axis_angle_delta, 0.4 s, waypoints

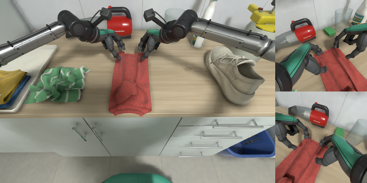R 607 -21 944, -5 45 -89, 99 12 1, 49, tips 15 15 124, 24 79 125, 6 79 125, -10 40 66, -21 39 59. L 609 76 945, -5 -46 -89, -99 11 0, 50, tips 15 -14 124, 24 -79 125, 6 -80 125, -10 -40 66, -22 -39 59. Base. Head 0 46. Camera 131 0 1294, 61 0 -80, 0 -100 0

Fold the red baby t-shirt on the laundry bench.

right position: 6.9 0.0 -1.7; rotation: -1.00 0.03 0.00 0.5; gripper: 5.0; thumb: 0.0 -0.1 0.0; index: 0.0 0.1 0.0; middle: 0.1 0.1 0.0; ring: 0.0 0.0 0.1; little: 0.1 0.0 0.0
left position: 7.0 0.0 -1.8; rotation: 0.12 -0.92 0.37 0.4; gripper: 4.9; thumb: 0.0 0.0 0.0; index: 0.0 0.0 0.0; middle: 0.0 0.1 0.0; ring: 0.0 0.0 0.0; little: 0.0 0.0 -0.1
base: 0.0 0.0 0.0
